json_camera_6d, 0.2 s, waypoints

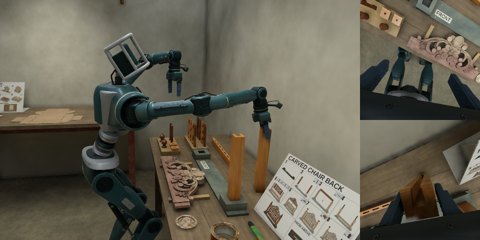R 418 69 1318, 24 93 26, 0 27 -96, 53. L -34 -160 1567, -2 96 27, 43 25 -87, 110. Base. Camera 1419, 2 -96 -27
{"right": {"position": [0.418, 0.069, 1.318], "rotation": [0.970, -0.233, -0.065, 0.001, 0.272, -0.962], "gripper": 0.053}, "left": {"position": [-0.034, -0.160, 1.567], "rotation": [0.903, -0.096, 0.418, 0.429, 0.249, -0.869], "gripper": 0.110}, "base": [0.000, 0.000, 0.000]}

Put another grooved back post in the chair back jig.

{"right": {"position": [0.418, 0.069, 1.317], "rotation": [0.970, -0.233, -0.064, 0.002, 0.272, -0.962], "gripper": 0.018}, "left": {"position": [-0.034, -0.160, 1.567], "rotation": [0.903, -0.096, 0.418, 0.429, 0.248, -0.869], "gripper": 0.110}, "base": [0.000, 0.000, 0.000]}
